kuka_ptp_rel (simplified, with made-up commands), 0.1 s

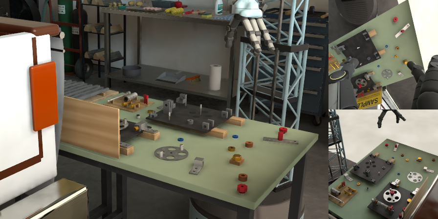R joints -31 44 8 118 -18 19 -27, 503 349 346, 0 0 -100, 14 99 0, 138, tips 0 -82 176, 30 124 158, 0 79 179, -30 124 158. Torso joints 874. Base. Camera 1804 1549 674, -59 -75 -32, -79 61 2

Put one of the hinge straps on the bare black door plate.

PTP_REL {A1 1.28, A2 -1.26, A3 -0.69, A4 2.06, A5 0.94, A6 -1.08, A7 1.21}
GRIP(121.6)
SET_thumb({thumb_x 0.0, thumb_y 1.6, thumb_z 0.5})
SET_middle({middle_x 0.0, middle_y -3.3, middle_z 0.5})
